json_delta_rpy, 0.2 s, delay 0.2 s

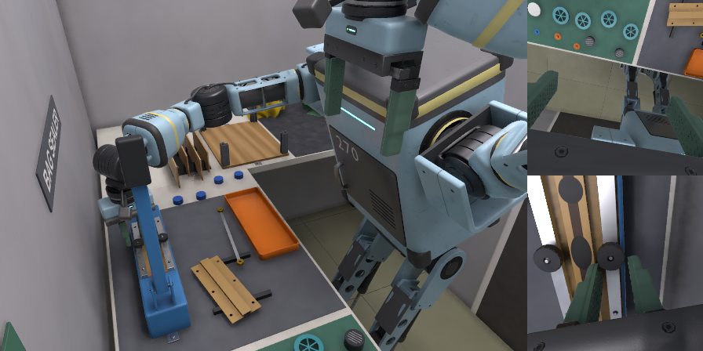R 625 -136 924, 0 0 -100, 98 18 0, 27. L 334 289 1344, 0 0 -100, 0 -100 0, 110. Base. Camera 592 634 1529, -31 -79 -53, -93 37 -1

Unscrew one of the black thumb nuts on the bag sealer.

{"right": {"position": {"x": 0.9, "y": 17.4, "z": 0.4}}}
